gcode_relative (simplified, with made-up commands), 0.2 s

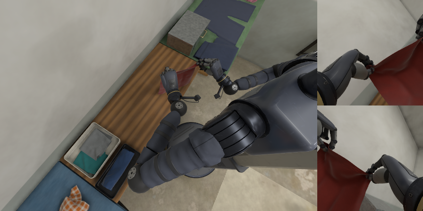R 411 -58 249, 91 25 -34, 33 10 94, 0, tips 14 41 125, 21 49 125, 8 50 126, -10 43 56, -22 42 51. L 440 136 254, 71 -24 -66, -62 21 -75, 0, tips 16 -43 123, 24 -54 125, 6 -52 124, -10 -43 56, -22 -42 51. Base. Camera 121 445 876, 29 -25 -92, -54 -84 7

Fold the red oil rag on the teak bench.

T1 G91 G1 X-9.1 Y11.6 Z9.6 A0.0 B0.1 C-4.0 S0.0
T2 G91 G1 X12.5 Y6.5 Z10.7 A0.2 B0.5 C-5.7 S0.2
